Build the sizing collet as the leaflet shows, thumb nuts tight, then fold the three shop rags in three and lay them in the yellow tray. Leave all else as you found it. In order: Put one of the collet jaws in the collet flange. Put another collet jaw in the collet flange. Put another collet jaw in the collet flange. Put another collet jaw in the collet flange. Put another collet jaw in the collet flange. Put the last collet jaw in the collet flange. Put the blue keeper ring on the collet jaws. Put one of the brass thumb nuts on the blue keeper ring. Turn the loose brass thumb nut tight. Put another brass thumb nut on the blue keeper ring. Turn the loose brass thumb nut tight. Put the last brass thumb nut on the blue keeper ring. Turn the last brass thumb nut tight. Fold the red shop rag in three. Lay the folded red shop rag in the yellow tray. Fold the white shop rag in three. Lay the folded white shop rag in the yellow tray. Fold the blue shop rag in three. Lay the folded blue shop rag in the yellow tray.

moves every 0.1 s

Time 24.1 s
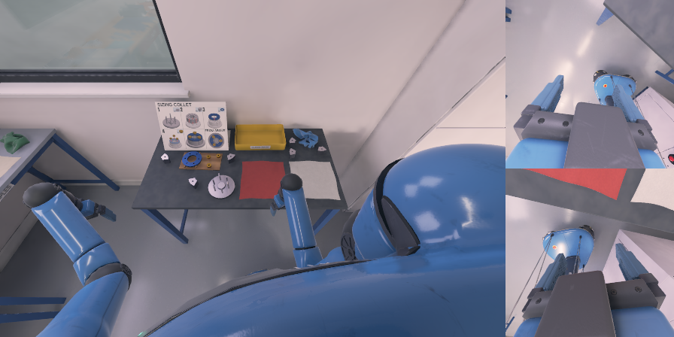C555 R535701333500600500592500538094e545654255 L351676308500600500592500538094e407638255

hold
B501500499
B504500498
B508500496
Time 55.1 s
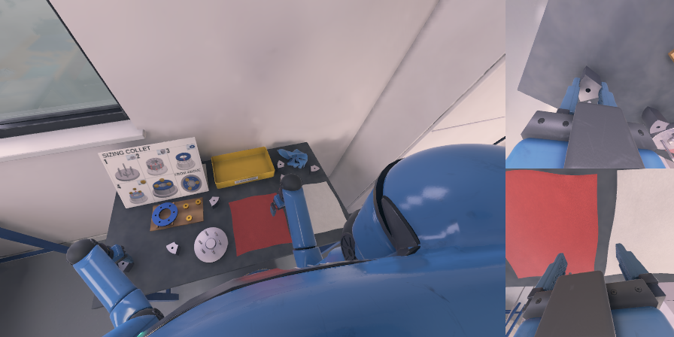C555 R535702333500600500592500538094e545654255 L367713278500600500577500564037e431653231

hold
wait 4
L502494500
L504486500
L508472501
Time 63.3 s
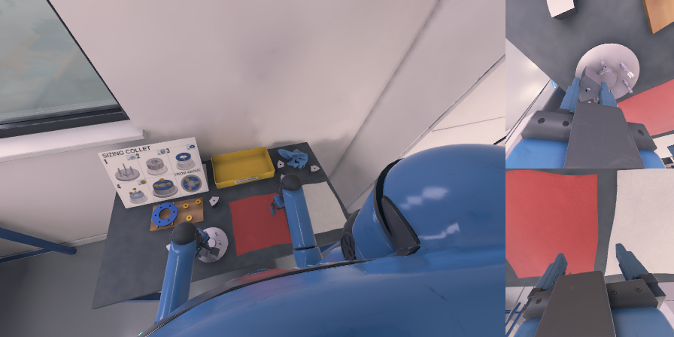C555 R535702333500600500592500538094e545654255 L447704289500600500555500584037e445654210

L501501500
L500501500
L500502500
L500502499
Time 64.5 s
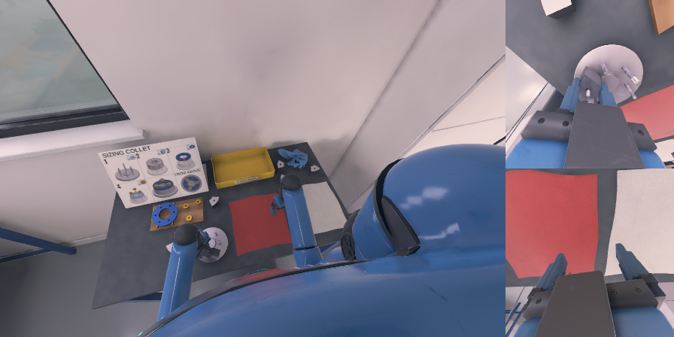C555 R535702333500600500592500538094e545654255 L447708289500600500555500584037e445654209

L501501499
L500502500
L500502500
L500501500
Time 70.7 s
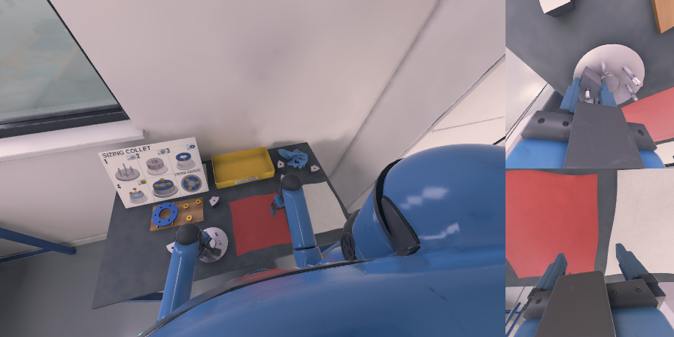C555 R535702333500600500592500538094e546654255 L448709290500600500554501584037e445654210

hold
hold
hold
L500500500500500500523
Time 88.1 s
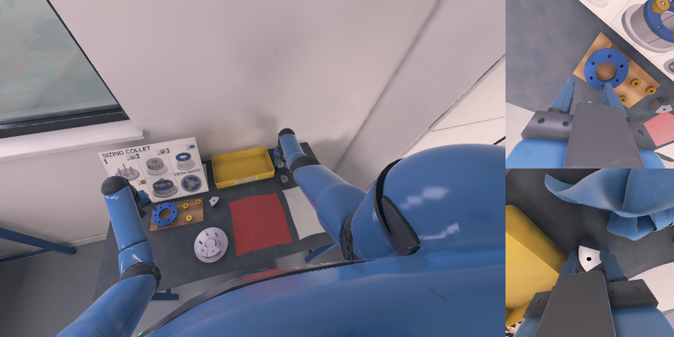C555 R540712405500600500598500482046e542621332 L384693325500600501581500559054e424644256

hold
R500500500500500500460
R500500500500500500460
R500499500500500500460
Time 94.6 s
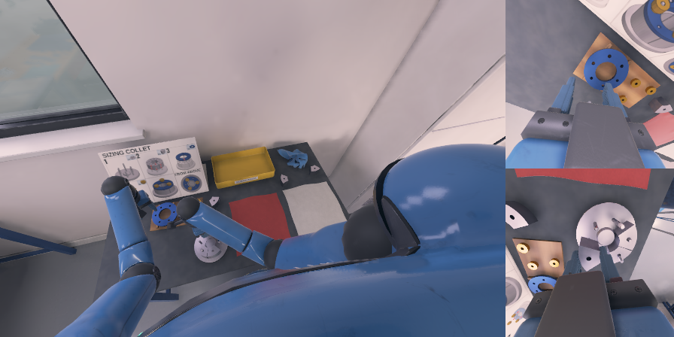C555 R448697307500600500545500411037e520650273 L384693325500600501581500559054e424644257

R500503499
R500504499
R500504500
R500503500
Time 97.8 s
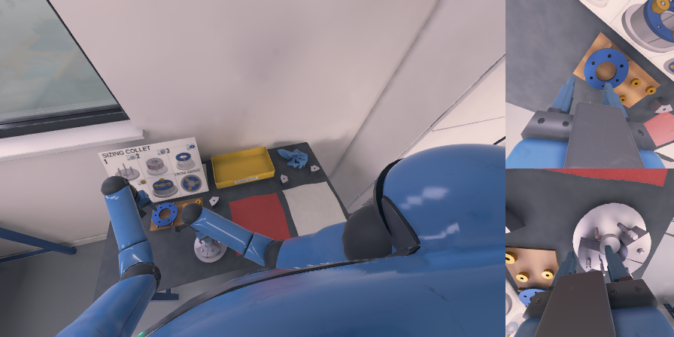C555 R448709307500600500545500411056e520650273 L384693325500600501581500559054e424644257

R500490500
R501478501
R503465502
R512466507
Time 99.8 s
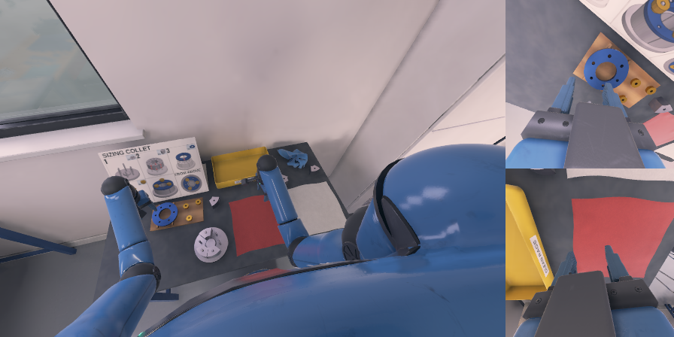C555 R515695351499600499541500409056e540653277 L384693325500600501581500559054e424644257

R538500526
R538500526501501499500
R538501525501501500500
R538501525500501500500
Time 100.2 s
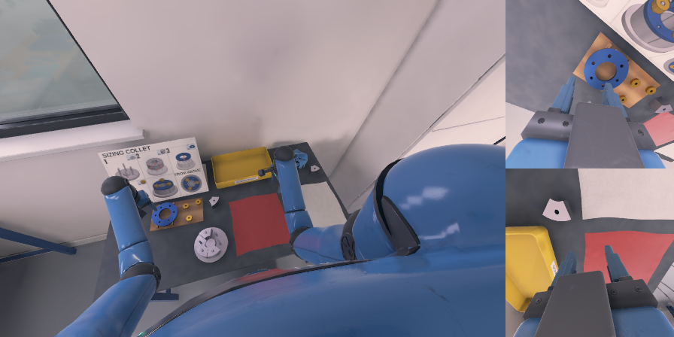C555 R530695361500600499540500408056e542651285 L384693325500600501581500559054e424644257

R539500525
R539500525500501499500
R538500526
R538500526501501500500
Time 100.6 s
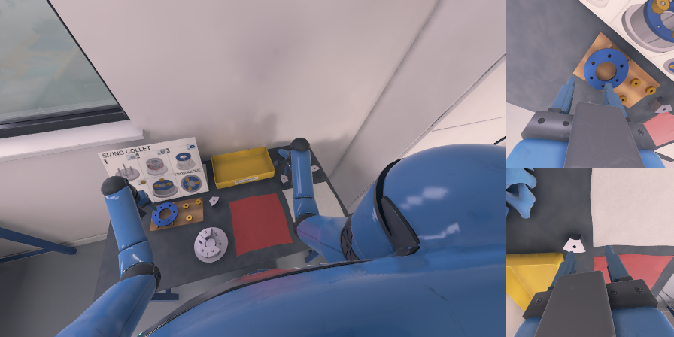C555 R549696374500600499539499408056e546648296 L384693325500600501581500559054e424644257

R539501525
R539501525500501499500
R538500525500501499500
R538500525
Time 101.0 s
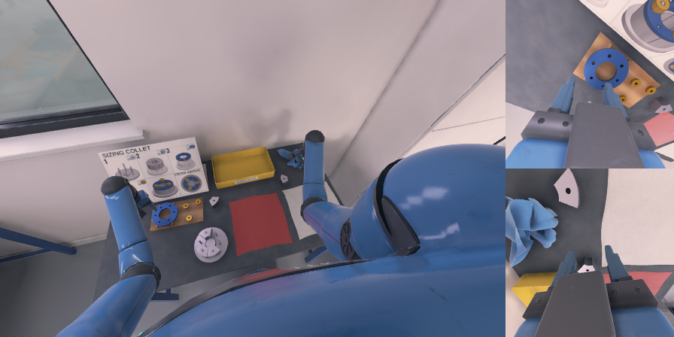C555 R567696385500600499537499407056e553642307 L384693325500600501581500559054e424644257

R538500525501501500500
R537506524
R533517522
R525521517
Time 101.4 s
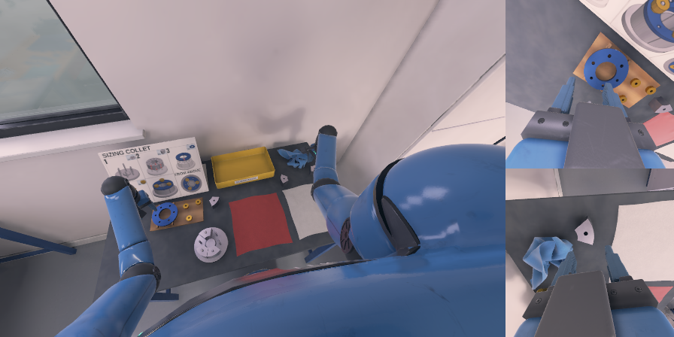C555 R583700396499600499537499407056e561631320 L384693325500600501581500559054e424644257

R515517510
R507510504
hold
hold
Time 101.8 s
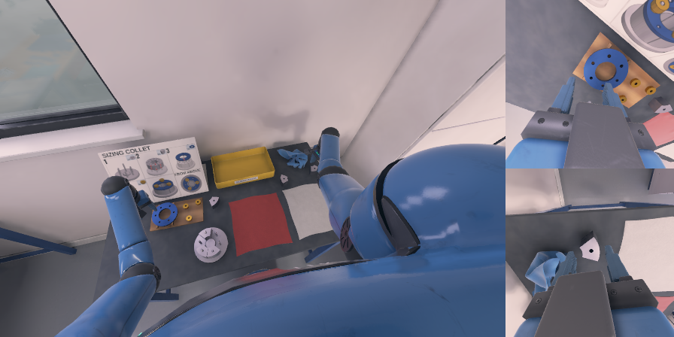C555 R587705399500600499537500407056e564625325 L383693325500600501581500559054e424644256

hold
hold
R500502500
R500504500500501500500
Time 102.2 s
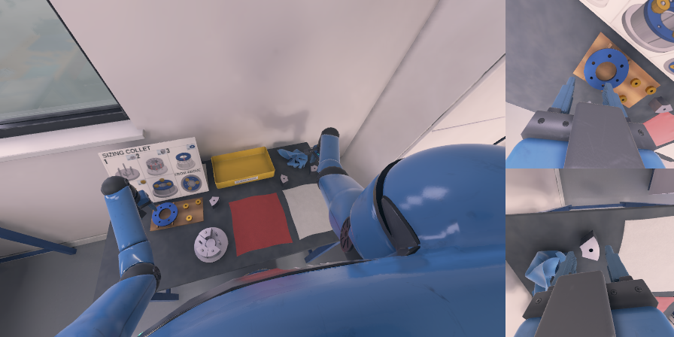C555 R587706399500600500537500407056e564625325 L384693325500600501581500559054e424644257

R500505500
R499505500
R499505500
R500505500
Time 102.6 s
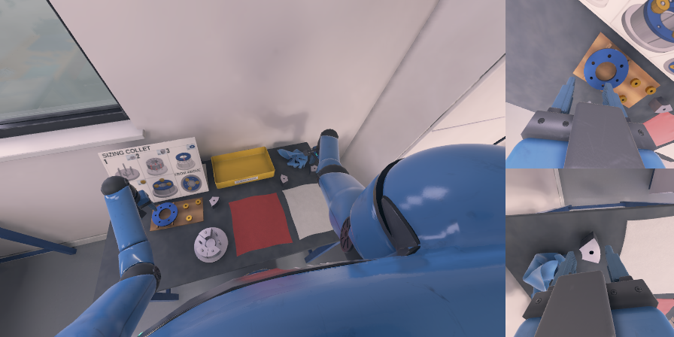C555 R587708399500600500536500407056e565624326 L384693325500600501581500559054e424644257

R500505499
R500505500
R500505500
R500505499
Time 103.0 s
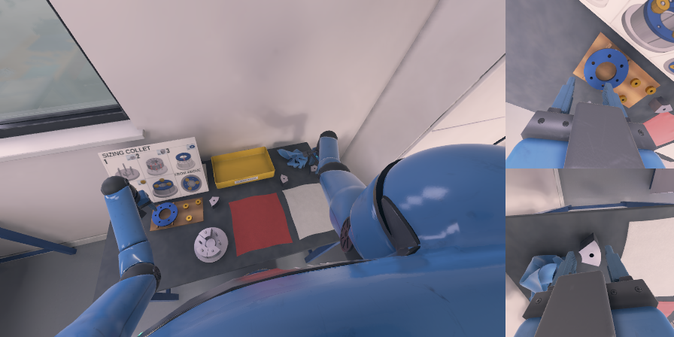C555 R587710399500600500536500407056e565623328 L384693325500600501581500559054e424644257

R500505499
R500503500500501500500
hold
R500500500
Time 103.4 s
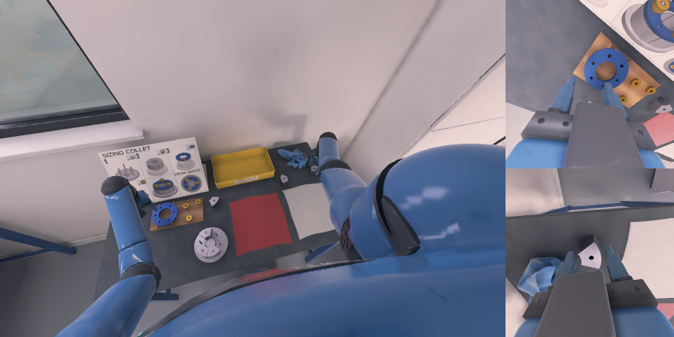C555 R587712399500600500535500406056e565621329 L384693325500600501581500559054e424644257

hold
hold
R500500500500500500460
R500500500500500500460
R500499500500500500460
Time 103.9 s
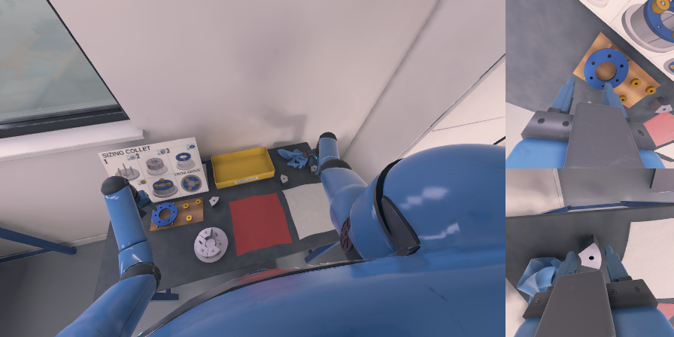C555 R587712399500600500535500406048e565621329 L384693325500600501581500559054e424644257

R500499499500500500460
R500500500500500500463
hold
hold
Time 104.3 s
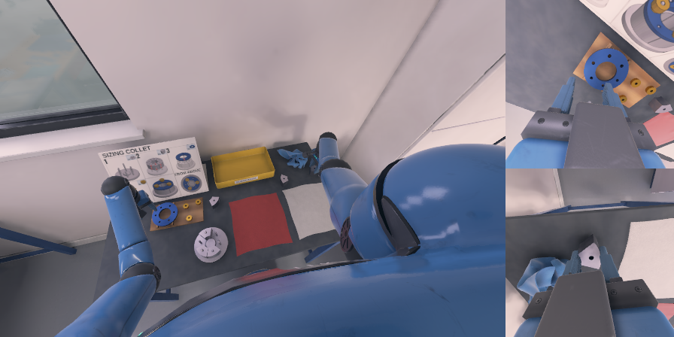C555 R587712399500600500535500406037e565621329 L384693325500600501581500559054e424644257

hold
hold
hold
R500493499
R500484500
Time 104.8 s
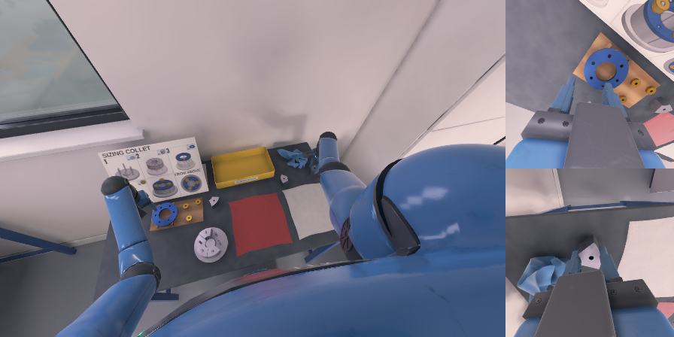C555 R587711398500600499535499406037e565622328 L384693325500600500581500559054e424644256

R500470501
R499457499
R492456493501498500500
R484464486500495500500
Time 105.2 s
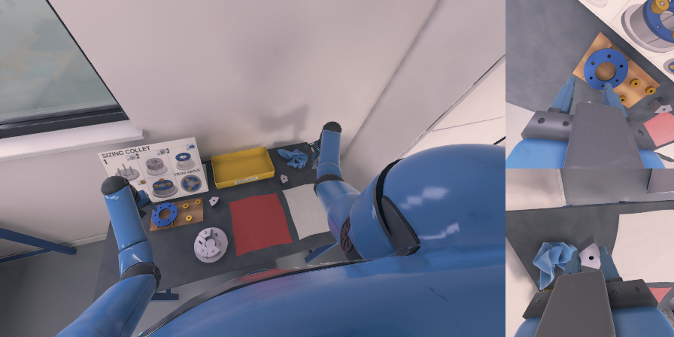C555 R585696397500600500536500407037e562630321 L383693325500600500581500559054e424644256

R474479478500493500500
R468492474500491500500
R465498471499490500500
R465498471500490500500
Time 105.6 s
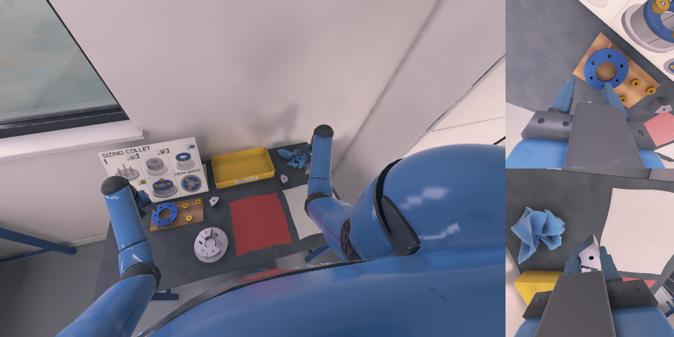C555 R570691385500600500550500413037e555640309 L384693325500600500581500559054e424644256

R465499471500490500500
R465499471500490500500
R465498471500490500500
R465499471499490500500
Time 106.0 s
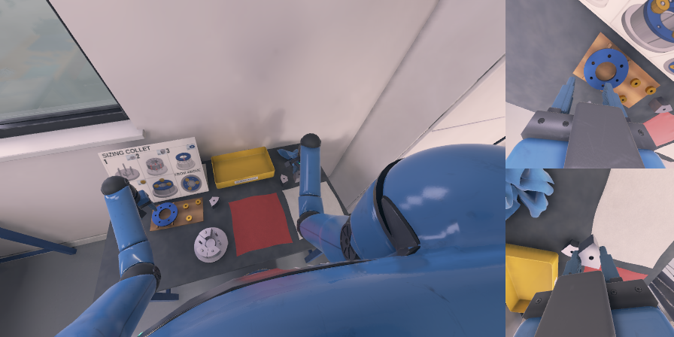C555 R555690372500600500562500422037e548648295 L384693325500600500581500559054e424644256

R465499471499490500500
R465499471500491500500
R465499471500491500500
R465498471500490501500
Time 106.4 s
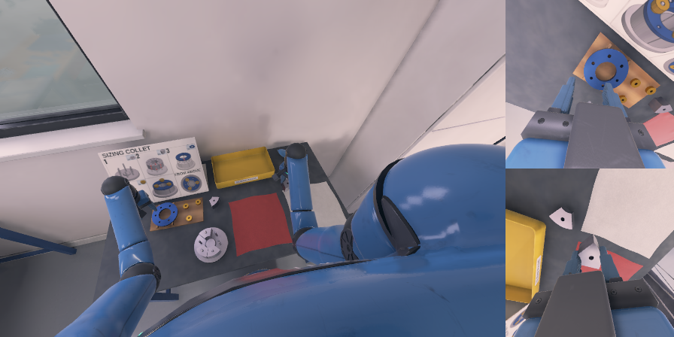C555 R539691359501600500573500432037e544652283 L384693325500600500581500559054e424644256

R465498471500490501500
R465499472500490500500
R465499472500490500500
R465498471499491500500
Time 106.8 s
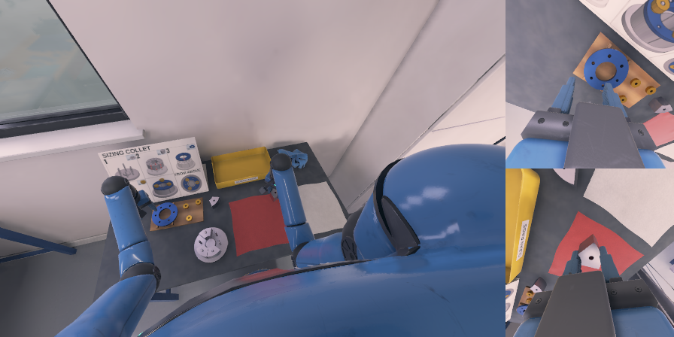C555 R523690346501600500583500444037e542654273 L384693325500600500581500559054e424644256

R465498471499491500500
R465499472500490501500
R466499472500490501500
R465498471500490500500
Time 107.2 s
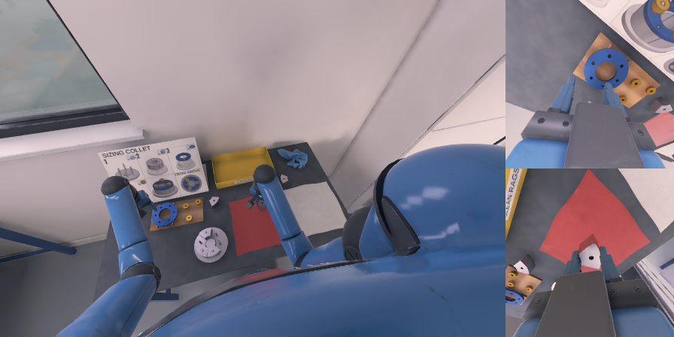C555 R510690335500600500590500456037e543654266 L384693325500600500581500559054e424644256

R465498471500490500500
R465499471500491500500
R465499472500491501500
R465498472499490501500
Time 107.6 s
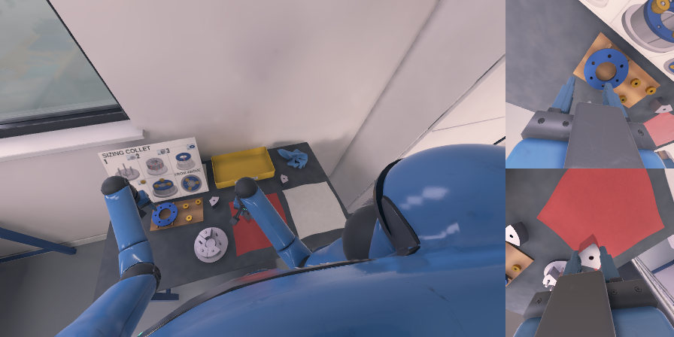C555 R492690321500600501596500471037e543654263 L384693325500600500581500559054e424644257

R464498472499490500500
R464499472500490500500
R464499472500490500500
R465498472500491501500
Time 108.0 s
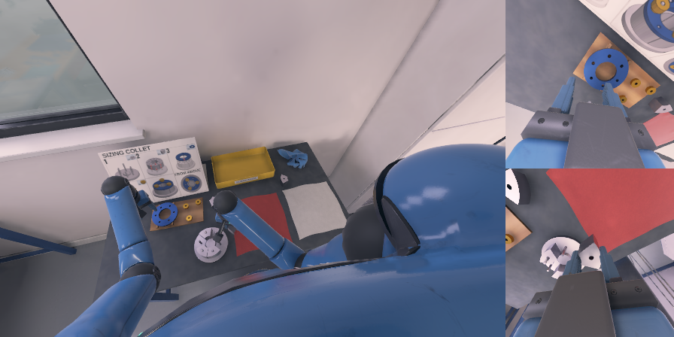C555 R479690310501600501599499485037e540654265 L384693325500600500581500559054e424644256

R464498472500492501500
R466498473499493500500
R474498479499495500500
R484499488
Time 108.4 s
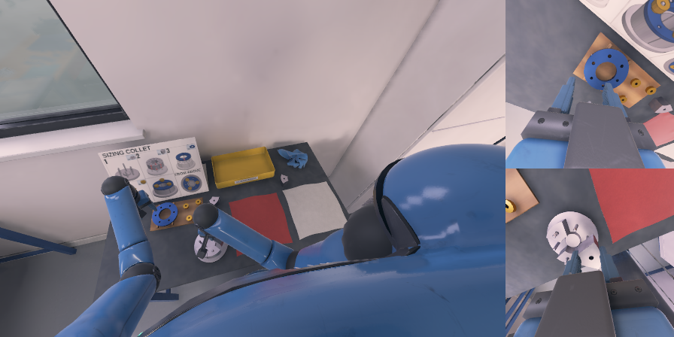C555 R464690298501600500600499496037e535654266 L384693325500600501581500559054e424644257

R492499495
hold
hold
hold
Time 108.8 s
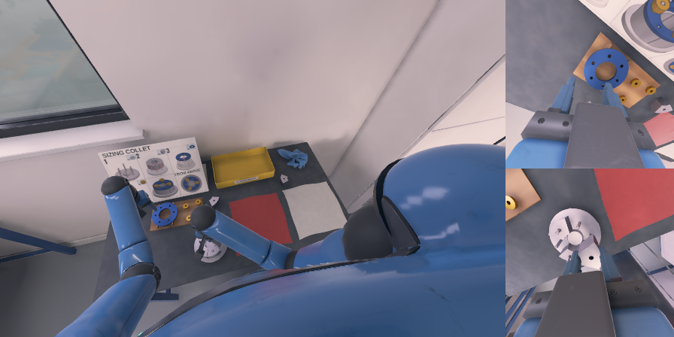C555 R463690297500600500600500495037e533653266 L384693325500600501581500559054e424644256

hold
R500500500500501500500
R500502501499501500500
R500503501
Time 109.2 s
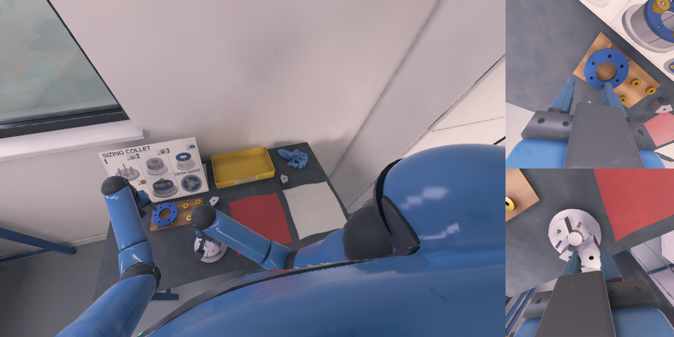C555 R463691297500600499600500495037e533653267 L384693325500600501581500559054e424644257

R500504501
R500504500
R500503500
R500503499
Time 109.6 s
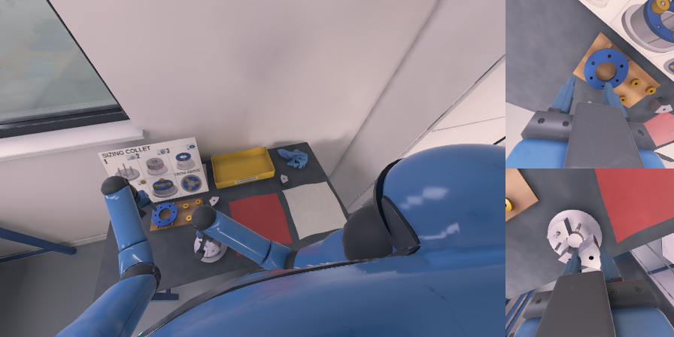C555 R463693298500600499600500495037e534654267 L384693325500600501581500559054e424644256

R501504499
R501504500
R500503500
R500503500
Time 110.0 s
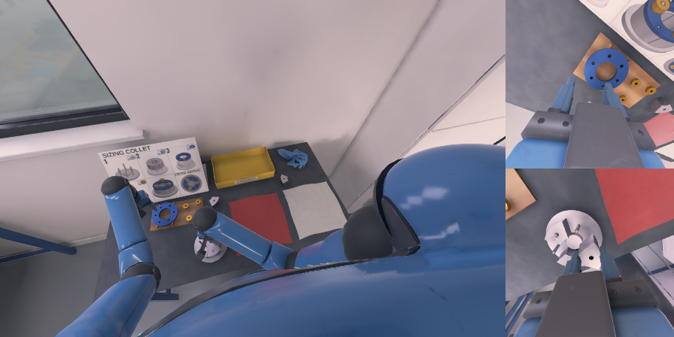C555 R463696298500600499600500495037e534654266 L384693325500600501581500559054e424644256

R500503500
R500503500
R500503500
R500504500
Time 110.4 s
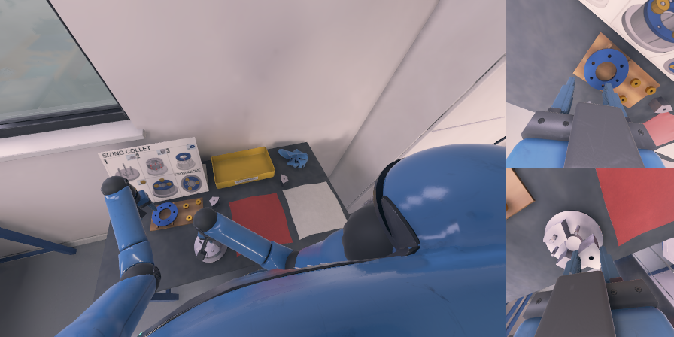C555 R463698298500600499600500495037e535654266 L384693325500600501581500559054e424644257

R500504499
R500503499
R500503500
R500504500
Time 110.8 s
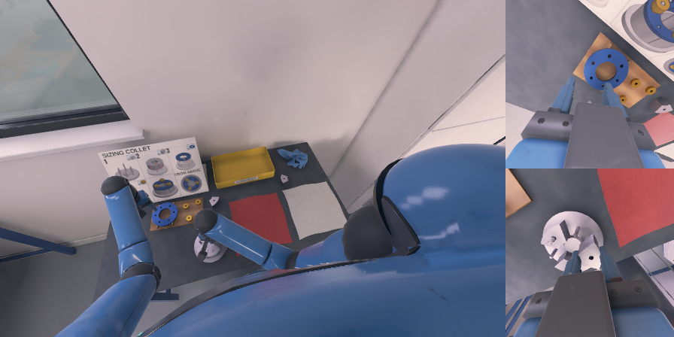C555 R463701298500600499600500495037e535654266 L384693325500600501581500559054e424644257

R501504500
R501503500
R500503500
R500503499
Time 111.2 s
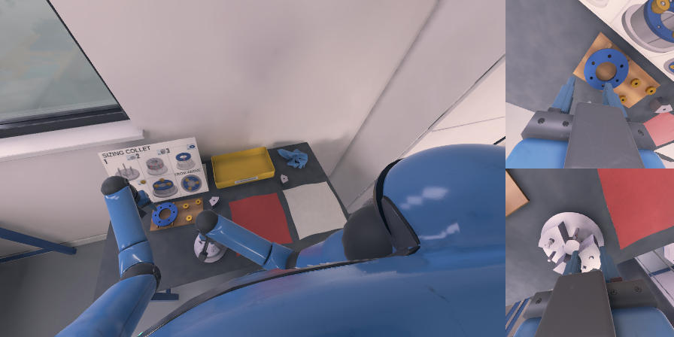C555 R463703298500600499600500495037e535654266 L384693325500600501581500559054e424644257

R500503499
R500504500
R500503500
R500501500
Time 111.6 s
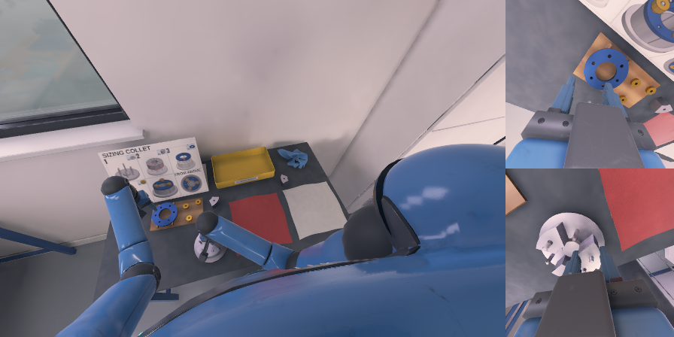C555 R463705298500600499600500495037e536654266 L384693325500600501581500559054e424644257

hold
hold
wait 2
R501500499500500500517
hold
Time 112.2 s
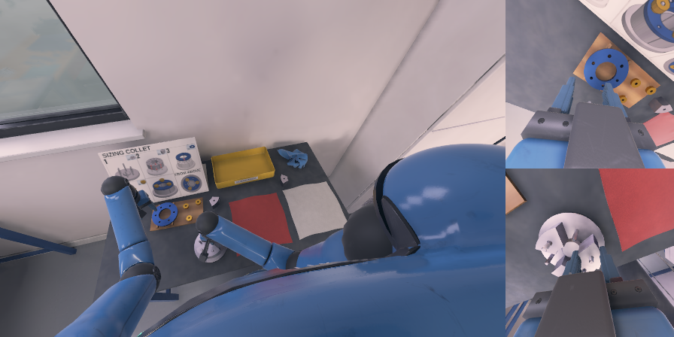C555 R463705298500600499600500495038e536654266 L384693325500600501581500559054e424644257

hold
R500499500
hold
R500500500
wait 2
R500499500
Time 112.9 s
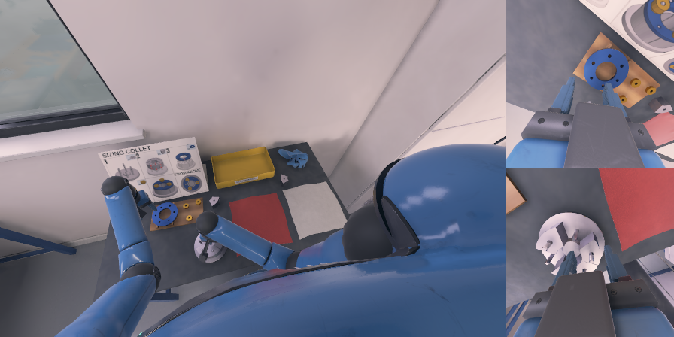C555 R463705298500600499600500495054e536654266 L384693325500600501581500559054e424644257

R500493500
R501485501
R505475505
R511469511
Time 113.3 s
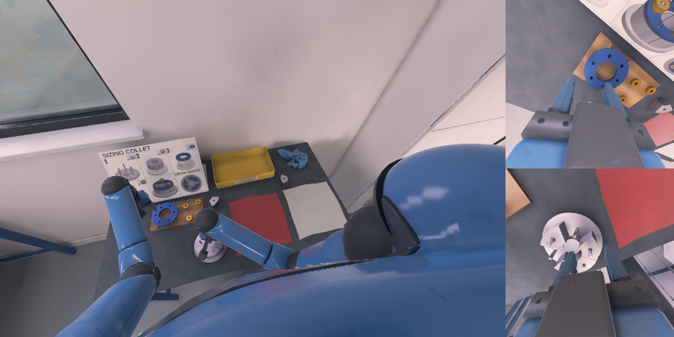C555 R464698299500600499600500495054e535654266 L384693325500600501581500559054e424644257

R520479520500499500500
R528494528
R532501532500499500500
R532501533501498500500
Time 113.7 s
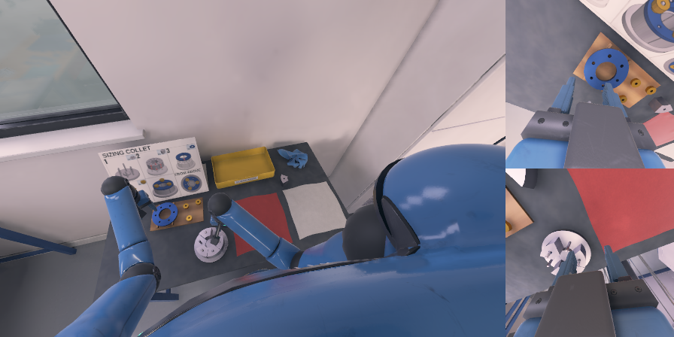C555 R475693310500600499600500496054e539654266 L384693325500600501581500559054e424644257

R532501533501498499500
R532501533
R531501533500499500500
R531501532501498500500
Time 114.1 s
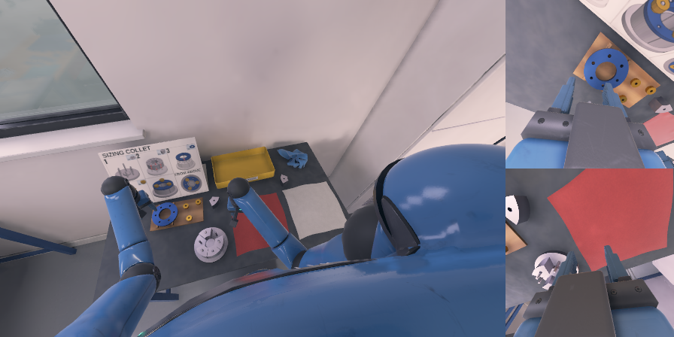C555 R487694323500600499600500498054e540654267 L384693325500600501581500559054e424644257

R532502533501498499500
R532501533
R532501533500499500500
R531501533501498500500
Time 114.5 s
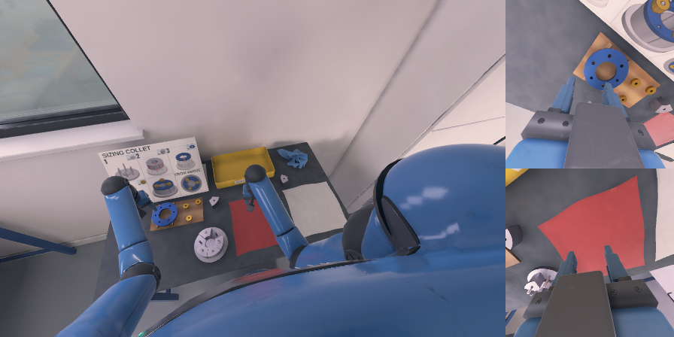C555 R503694339499600499600501501054e540654271 L384693325500600501581500559054e424644257

R531501533
R531501533501499499500
R532501533500498499500
R532501533
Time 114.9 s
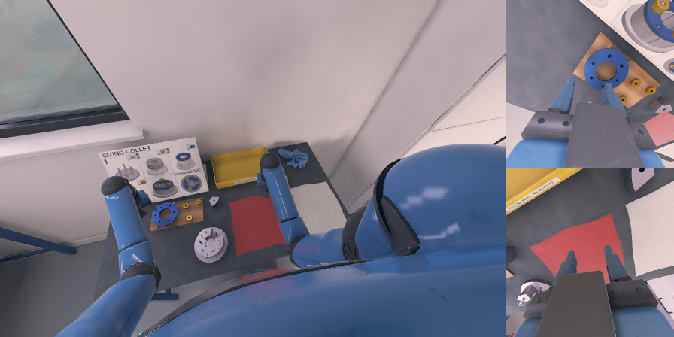C555 R518695354500600499600500503054e539652279 L384693325500600501581500559054e424644257

R531501533501499500500
R531501533501499500500
R531501532501498500500
R531502532
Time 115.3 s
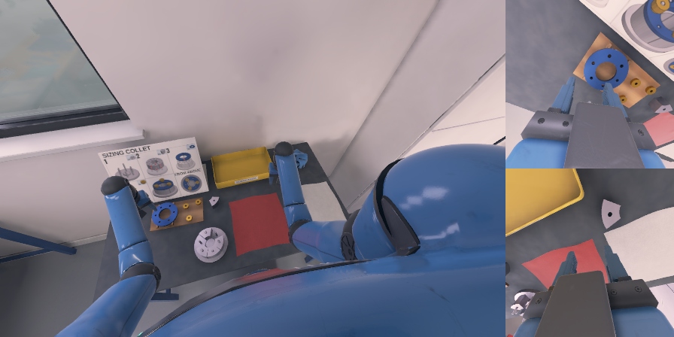C555 R532695369499600500600501505054e541650290 L384693325500600501581500559054e424644257

R529511529500499499500
R525520525
R516520517
R508514509501500500500
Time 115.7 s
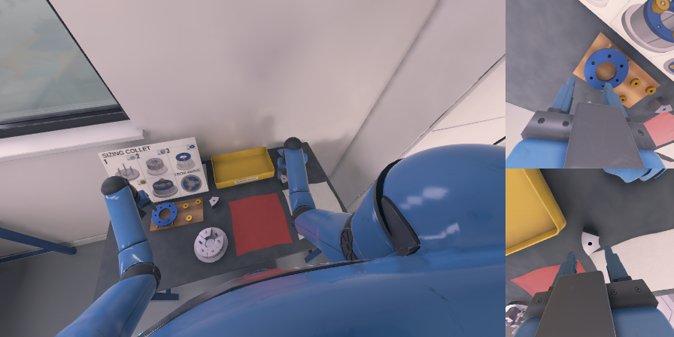C555 R542703380500600499600500506054e544646300 L384693325500600501581500559054e424644256

R503506503
R500501500
hold
hold
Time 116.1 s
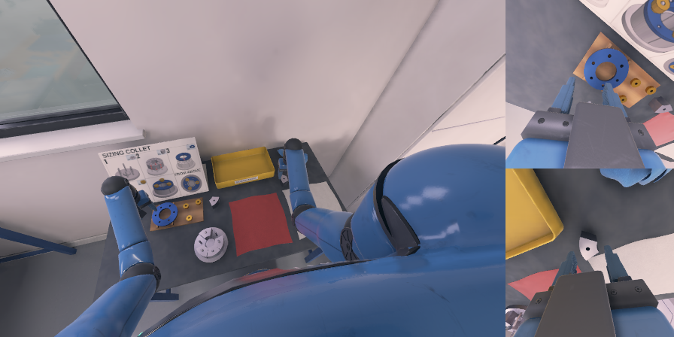C555 R543704381500600500600500506054e544646301 L384693325500600501581500559054e424644257

hold
R500502500
R500505500
R499506500
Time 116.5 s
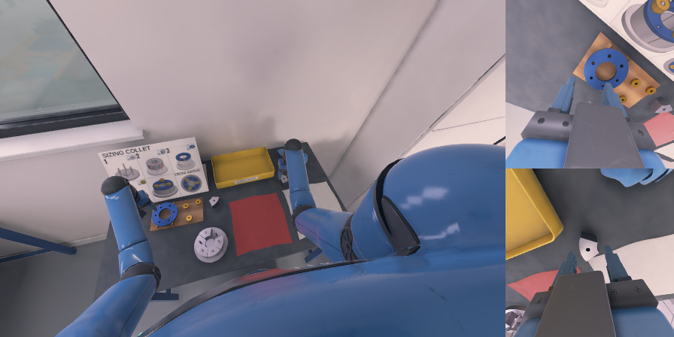C555 R543705381500600500600500506054e544646301 L384693325500600501581500559054e424644256

R499505500
R500504500
R500505499
R500506499
